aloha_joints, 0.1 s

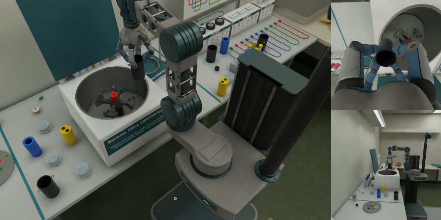R joints 87 7 -5 100 1 85 -48, 44 -466 355, 0 1 -100, 67 -74 -1, 51, tips 0 -35 157, 35 0 157, 0 35 157, -35 0 157. Torso joints 591. Base. Camera 494 269 1053, -40 -50 -77, -77 64 -1
[1.523, 0.120, -0.081, 1.742, 0.025, 1.490, -0.832, 0.32, 0.000, -0.035, 0.157, 0.035, 0.000, 0.157, 0.000, 0.035, 0.157, -0.035, 0.000, 0.157, 0.591, 0.000, 0.000, 0.000]

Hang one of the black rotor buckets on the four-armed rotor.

[1.447, 0.105, 0.039, 1.632, 0.002, 1.469, -0.734, 0.23, 0.000, -0.018, 0.150, 0.008, 0.000, 0.145, 0.000, 0.007, 0.144, -0.006, 0.000, 0.144, 0.591, 0.000, 0.000, 0.000]
